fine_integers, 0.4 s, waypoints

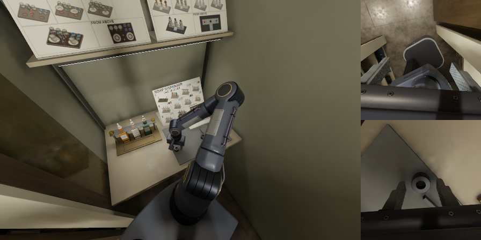R 330 -327 39, -1 0 -100, 84 55 0, 56. L 169 385 390, 0 0 -100, 82 -57 0, 110. Base. Head -45 48. Camera 26 -57 779, 47 -47 -75, -71 -70 0
32970,-32749,3915,-14894,-27576,-19,5552,16861,38492,39012,27806,14557,-14,11000,0,0,0,-7930,8435

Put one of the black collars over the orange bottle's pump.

32954,-32697,2754,-14903,-27595,-12,5552,16846,38490,39024,27808,14558,-27,11000,-3,-6,0,-7920,8434
